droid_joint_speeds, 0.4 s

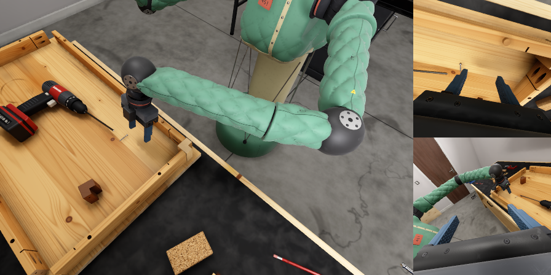R joints 32 53 13 127 -65 82 -4, 565 -337 369, 29 89 -36, 91 -38 -18, 110. L joints 87 25 -84 93 -108 89 -113, 863 -9 89, 27 0 -96, 0 100 0, 64. Torso joints 591. Camera 1017 389 689, -40 -32 -86, -67 74 3

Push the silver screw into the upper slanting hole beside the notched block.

[0.00, 0.00, 0.00, 0.00, 0.00, 0.00, 0.00, 0.00, -0.01, -0.20, -0.09, -0.09, -0.33, -0.17, 0.14, 0.42, 0.000]
